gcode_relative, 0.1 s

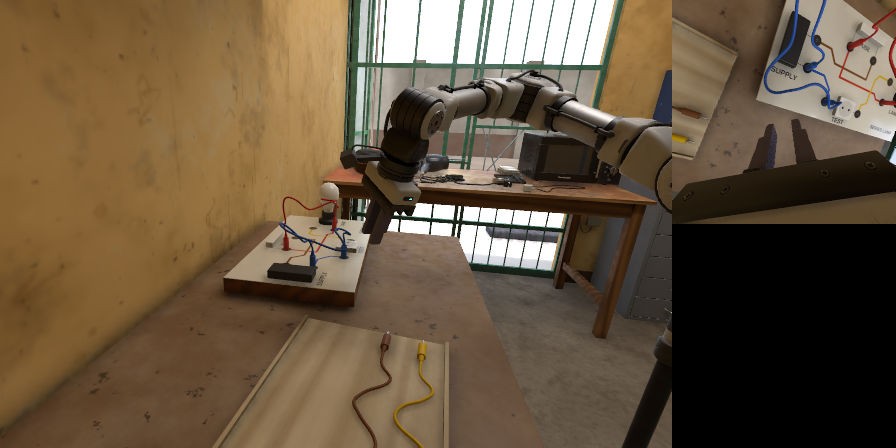R 721 9 141, 28 -15 -95, 60 -74 30, 22. Base. Camera 610 628 360, 27 -91 -31, -96 -29 3

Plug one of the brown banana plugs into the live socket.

G91 G1 X-3.7 Y12.2 Z0.8 A-2.3 B2.7 C2.5 S21.9
